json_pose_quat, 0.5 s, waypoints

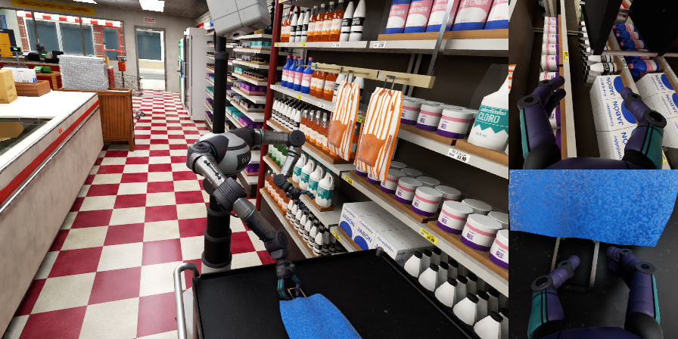R 482 -302 865, 58 -38 -72, -55 -84 0, 27, tips 0 -20 96, 8 19 97, -8 19 97. L 379 155 960, 94 -22 -26, -25 6 -97, 56, tips 0 34 95, 8 -33 96, -8 -33 97. Camera 648 -1001 1560, -40 84 -37, 88 46 8
{"right": {"position": [0.482, -0.302, 0.865], "rotation": [0.107, 0.889, -0.264, 0.358], "gripper": 0.027, "thumb": [0.000, -0.020, 0.096], "index": [0.008, 0.019, 0.097], "middle": [-0.008, 0.019, 0.097]}, "left": {"position": [0.379, 0.155, 0.960], "rotation": [0.379, -0.493, 0.622, -0.476], "gripper": 0.056, "thumb": [0.000, 0.034, 0.095], "index": [0.008, -0.033, 0.096], "middle": [-0.008, -0.033, 0.097]}}

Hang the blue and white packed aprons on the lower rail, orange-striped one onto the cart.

{"right": {"gripper": 0.010, "thumb": [0.000, -0.010, 0.096], "index": [0.008, 0.009, 0.097], "middle": [-0.008, 0.011, 0.097]}, "left": {"thumb": [0.000, 0.034, 0.096]}}
